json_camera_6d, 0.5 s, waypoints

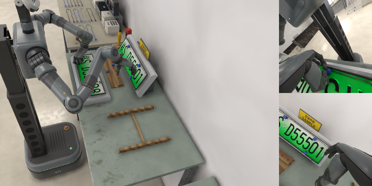R -94 -136 1499, -11 65 75, 92 -21 33, 80, tips 17 -2 124, 28 95 125, 6 95 125, -17 95 121. L -475 -229 1831, -11 74 67, 39 -58 71, 0, tips 18 -38 103, 25 -54 105, 6 -44 67, -13 -40 59. Base. Camera 1209, 9 -72 -69
{"right": {"position": [-0.094, -0.136, 1.499], "rotation": [-0.374, -0.726, 0.577, 0.920, -0.213, 0.328], "gripper": 0.080, "thumb": [0.017, -0.002, 0.124], "index": [0.028, 0.095, 0.125], "middle": [0.006, 0.095, 0.125], "ring": [-0.017, 0.095, 0.121]}, "left": {"position": [-0.475, -0.229, 1.831], "rotation": [-0.913, -0.339, 0.228, 0.394, -0.584, 0.709], "gripper": 0.000, "thumb": [0.018, -0.038, 0.103], "index": [0.025, -0.054, 0.105], "middle": [0.006, -0.044, 0.067], "ring": [-0.013, -0.040, 0.059]}, "base": [0.000, 0.000, 0.000]}

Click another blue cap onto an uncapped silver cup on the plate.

{"right": {"position": [-0.092, -0.137, 1.501], "rotation": [-0.374, -0.725, 0.578, 0.920, -0.211, 0.330], "gripper": 0.080, "thumb": [0.017, -0.002, 0.124], "index": [0.028, 0.095, 0.125], "middle": [0.006, 0.095, 0.125], "ring": [-0.016, 0.095, 0.121]}, "left": {"position": [-0.474, -0.237, 1.825], "rotation": [-0.913, -0.340, 0.225, 0.391, -0.576, 0.717], "gripper": 0.005, "thumb": [0.017, -0.030, 0.108], "index": [0.025, -0.062, 0.109], "middle": [0.006, -0.044, 0.075], "ring": [-0.013, -0.040, 0.066]}, "base": [0.000, 0.000, 0.000]}
